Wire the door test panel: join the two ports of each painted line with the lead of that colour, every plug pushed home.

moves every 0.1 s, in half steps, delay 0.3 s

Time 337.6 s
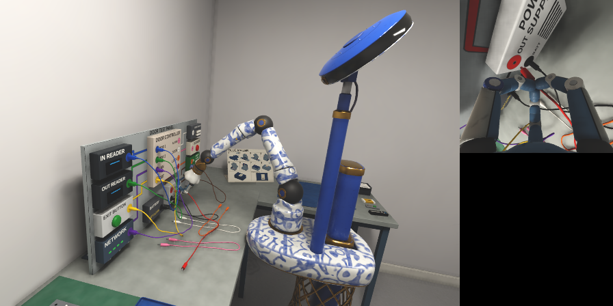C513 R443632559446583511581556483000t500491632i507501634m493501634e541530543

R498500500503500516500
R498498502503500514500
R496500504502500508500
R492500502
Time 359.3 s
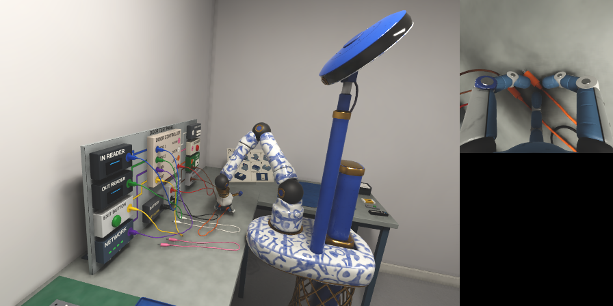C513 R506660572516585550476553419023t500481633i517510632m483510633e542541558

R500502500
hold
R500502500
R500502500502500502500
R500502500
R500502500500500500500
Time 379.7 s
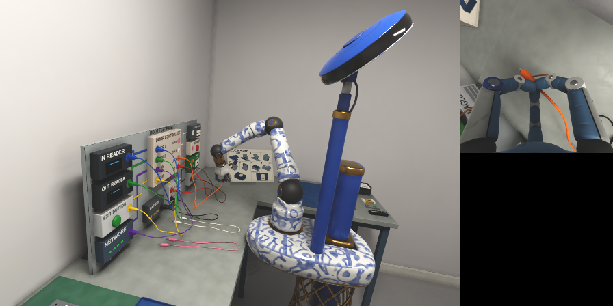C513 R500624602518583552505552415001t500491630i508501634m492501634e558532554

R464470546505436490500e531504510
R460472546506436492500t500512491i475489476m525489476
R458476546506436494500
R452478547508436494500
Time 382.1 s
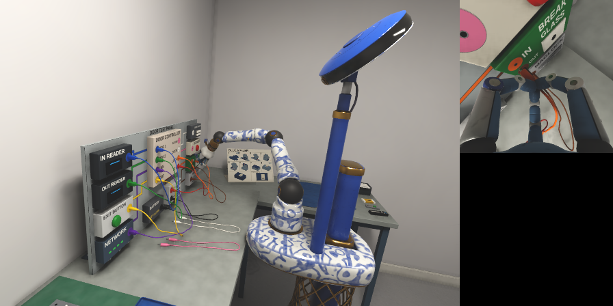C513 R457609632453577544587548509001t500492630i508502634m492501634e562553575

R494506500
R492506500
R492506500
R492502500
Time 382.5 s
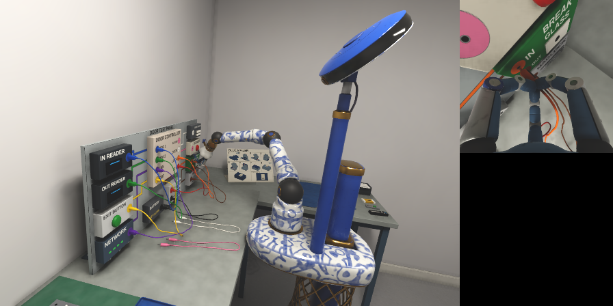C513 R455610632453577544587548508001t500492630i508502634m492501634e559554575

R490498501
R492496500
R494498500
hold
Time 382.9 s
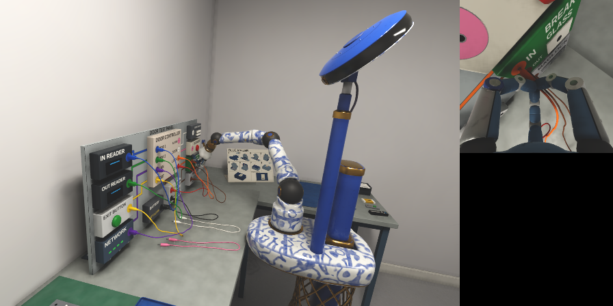C513 R454611632453577544587548508000t500492630i508502634m492501634e558555575

hold
R488498501
R482496501
R480496501
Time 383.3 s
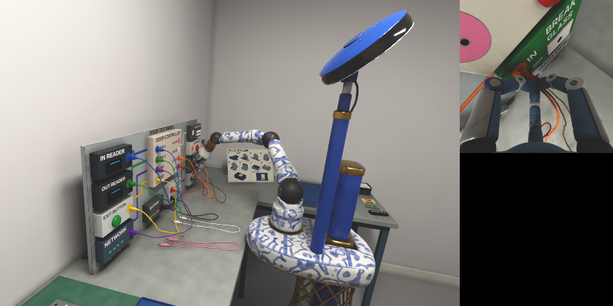C513 R454611633453577544587548508000t500492630i508502634m492502634e558555575

R476498501500498500500t500511492
R472500502
R476500501
R476504501m526486475
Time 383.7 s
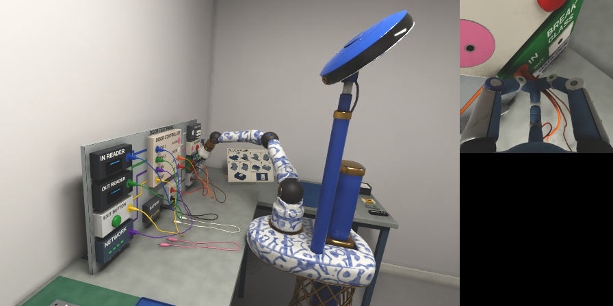C513 R453610633453577544587548508000t500493630i507503635m492503635e556556575

R476508501t500510492
R480506501i475485476
R480502503
hold
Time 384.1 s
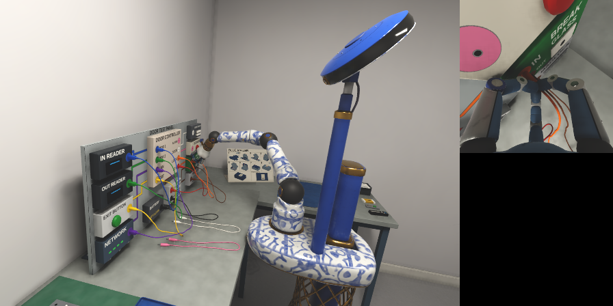C513 R452610633454577544587548508000t500495629i507505634m491504635e555556575

R480502501i475484475
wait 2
R490500501500500500500t500508493i478486478m524487478
R500498498t500499498i489493489m512493488
R504492496t500489502i504501496m498502496
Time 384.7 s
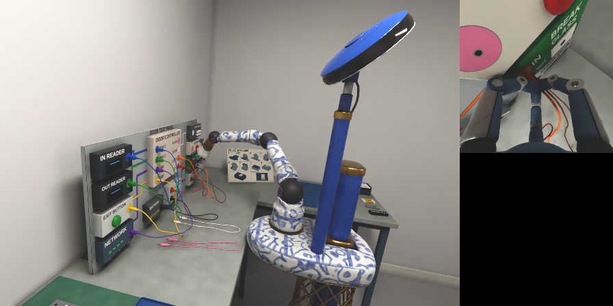C513 R452610633454577544587548508000t500495630i507505635m491504635e555556575

R506486492t500487504i510505498m492506498
R511474485t500489503i510507498m491508498
R525466477i508506500m492506500e530478492
R552472461i503502501m497502501
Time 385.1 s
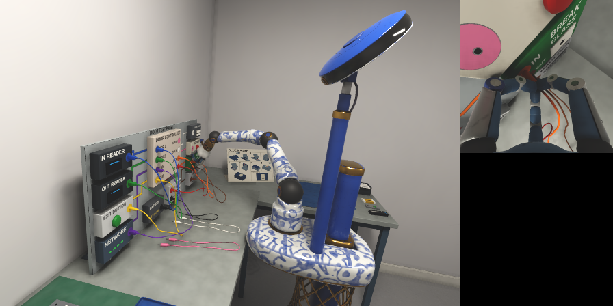C513 R452609632454577544587548508005t500489630i509504633m490504633e556554574

R577484444m500500501
R584500421
R575514404498500500500
R560524395
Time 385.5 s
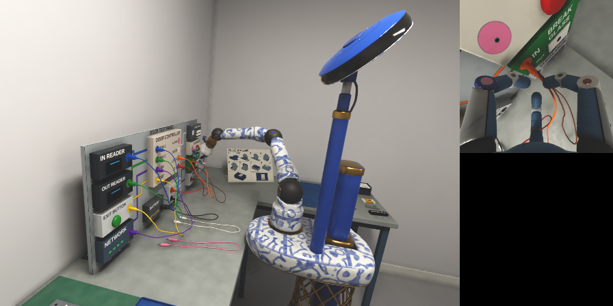C513 R460603626454577545587548508024t500481633i517510632m482510633e568545570

R548528389e532446434
R534532384494500500500e519456441
R524536383488500501500
R514540381484500501500
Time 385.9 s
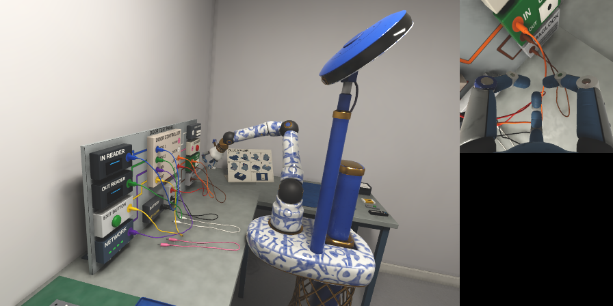C513 R475607605453576545587548508023t500481633i517510633m483510633e580532556

R504542382480500501500
R496546382478500503500
R490548384480498503500e471490486
R482550387480498503500e460496496
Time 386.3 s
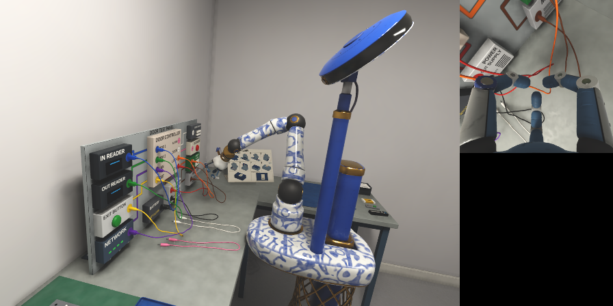C513 R480615580453579539587550504023t500481633i517510633m483510633e579524545

R476552389478500503500e448504507
R468556394478500501500e435518526
R460560398478500501500e424534546
R447564409480500503500e409554561
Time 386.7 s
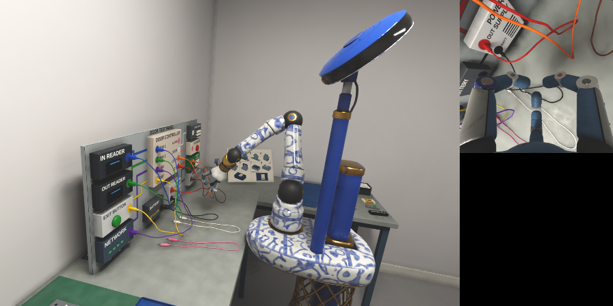C513 R477625555450582527585552497023t500481633i517510633m483510633e570523543

R438564421482500503500e399568562
R431558444486500503500e405572549
R430550468490500503500e420568534
R445534487e447548521
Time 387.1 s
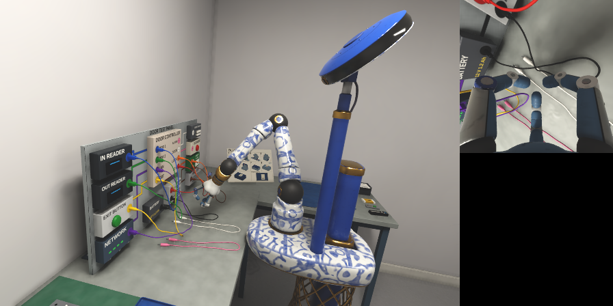C513 R468638534449585515584553489023t500481633i517510633m483510633e551534554

R464516500498500500500
R482504505
hold
hold
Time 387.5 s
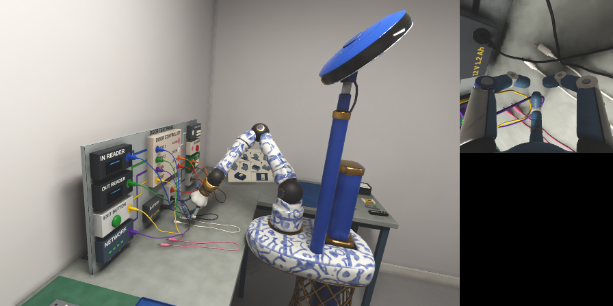C513 R455648527448585510584553486023t500481633i517510633m483510633e538544559

hold
R500500500
hold
R496504500
R488514503500502500500
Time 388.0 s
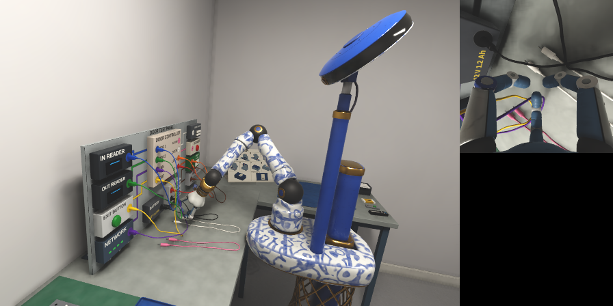C513 R453648528448585510584553485023t500481633i517510633m483510633e537545559

R480526505498504500500
R474534507498506502500
R476536505
R484532503500502500500
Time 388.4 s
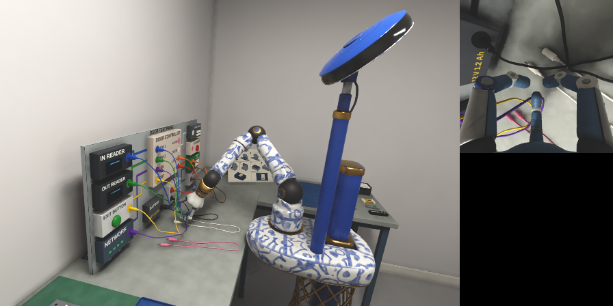C513 R451651528448585510583553484023t500481633i517510633m483510633e535548560

R494524500502502500500
R498516502
R500510500
hold
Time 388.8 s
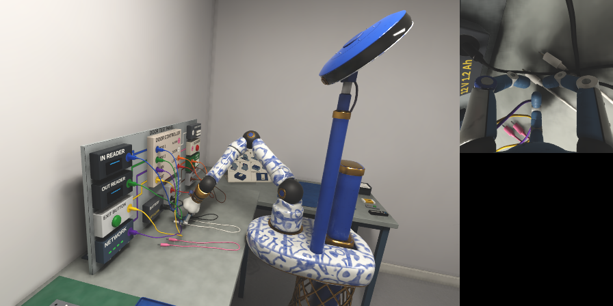C513 R447658529448585511583553482023t500481633i517510633m483510633e529554561

R500500500
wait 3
R500500500
R500502500
R500504500498500498500
hold
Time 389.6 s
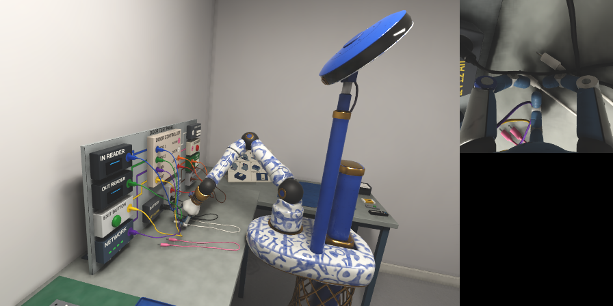C513 R447659529448585511583553482023t500481633i517510633m483510633e529555562

R500502500500500500500
R500502500
hold
hold
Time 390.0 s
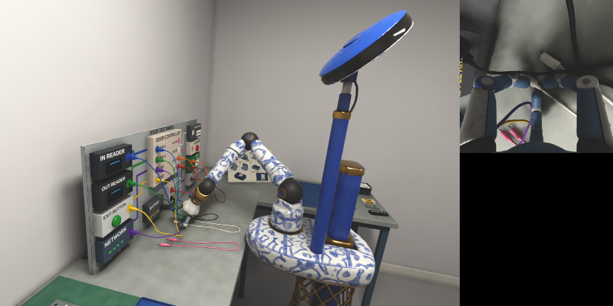C513 R447660529448585511583553481023t500481633i517510633m483510633e528556562

hold
R500504500
R502506500502502500500t500503500i497499500m503498500
Rt500505500i496498500m504498500
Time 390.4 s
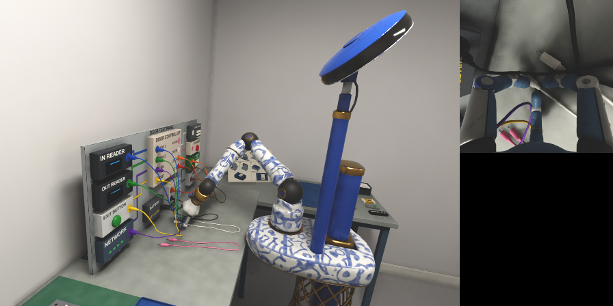C513 R447660529448585511583553482023t500481633i517510633m483510633e528556562

Rt500505500i496498500m504498500
Rt500499500i496498500m505498500
Ri496498500m504498500
Ri496498500m504498500
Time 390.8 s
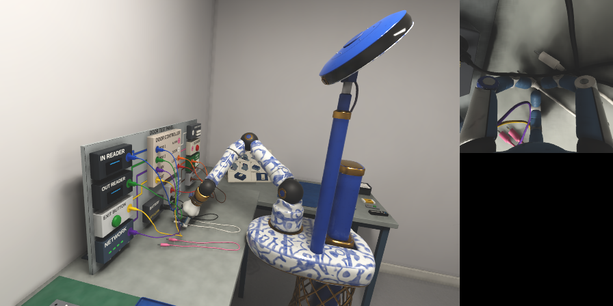C513 R447660529448585512583553481016t500484633i514508632m486507633e528556562

Ri496498500m504498500
Ri496498500m505498500
Ri496498500m500501500
Rt500503499i496498497m504498497
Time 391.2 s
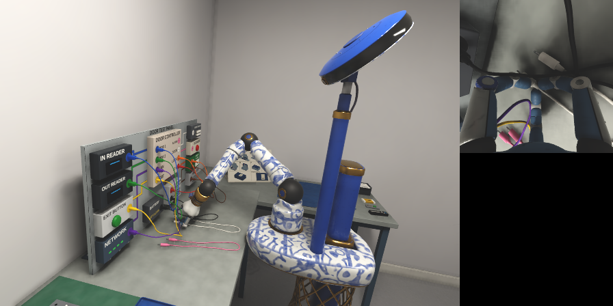C513 R447661529448585512583553481011t500482632i510505633m490505633e528556562

Rt500505498i495498496m506497496
R498496500i495498496
R500490500
R500486500i494498496
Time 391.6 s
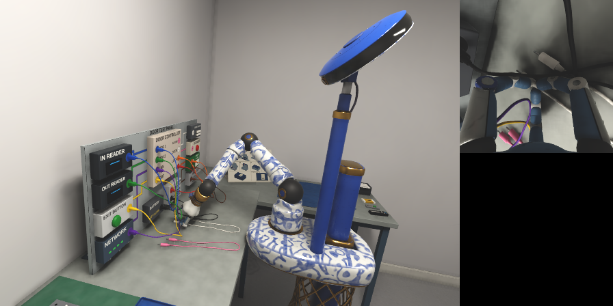C513 R447661529448585512583553481008t500483632i508504633m491504633e528556562

R500480500t500502500i493498496m507497496
R500474500t500502499i492497495m508497495
R500470500t500503499i491497494m509497494
R500472500t500503499i490497494m510497494
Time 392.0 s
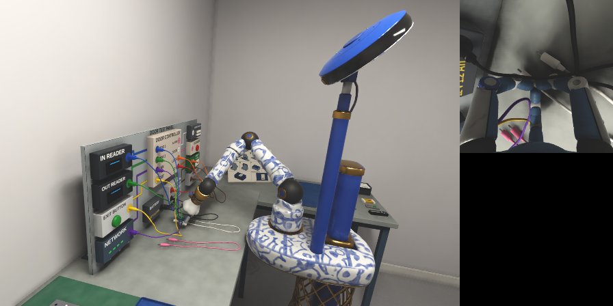C513 R447659529448585512583553481005t500487630i509503632m492503633e528555561

R500478500t500503499i489497493m511497493
R498486500t500503499i488497493m511496492
Rt500503499i487496492m512496492
Rt500504498i487496491m513495491
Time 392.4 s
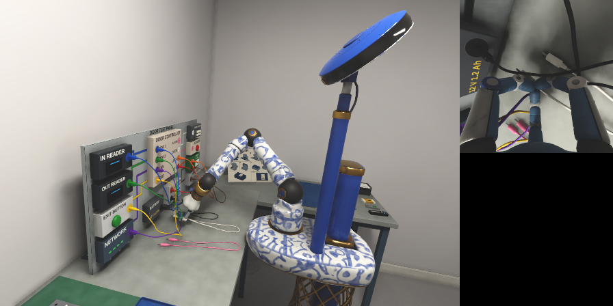C513 R447652529448585512583553481002t500490629i509501633m492502633e531549559

Ri486495490m514495490
Rt500505497i485495489m515495489
R502498500m516494488
R504490500t500506497i484494488
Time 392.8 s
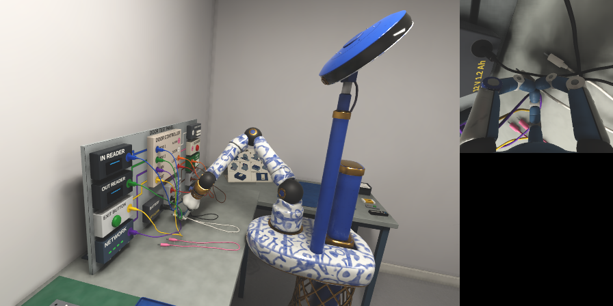C513 R447652529448585512583553481002t500490630i508501633m492501633e531549558

R510478499t500507496i483494487m517493487
R516462499500498502500i482494486m518493486
R524448497498496502500t500508495i481493485m519493485e546460491
R532434498500490506500e563450488
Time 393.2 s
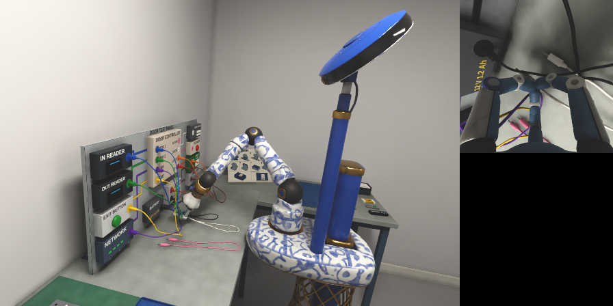C513 R448649529448585512583553481001t500491630i508501633m492501633e533547558

R540422498501484512500t500509494i480492483m520492483e585440481
R546410499501480516500i479492482m521491482e604432466
R550402501501478516500t500510493i478491481m522491481e619432449
R552400501501478516500e627446449
